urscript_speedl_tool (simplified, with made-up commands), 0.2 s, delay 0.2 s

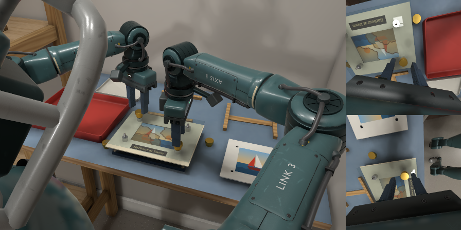R 23 456 569, 1 100 1, -24 1 -97, 42. L -93 458 705, 0 100 -1, -75 1 66, 42. Base. Camera 546, 1 57 82, 100 -2 0

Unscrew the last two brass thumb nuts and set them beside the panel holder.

right: speedl(in_tool([-0.001, 0.019, 0.100, 0.00, 0.00, 0.00]), a=5)
right: rq_move(221)
left: speedl(in_tool([-0.019, 0.002, 0.100, 0.00, 0.00, 0.00]), a=5)
left: rq_move(220)
set_base([0.000, 0.000, 0.00])
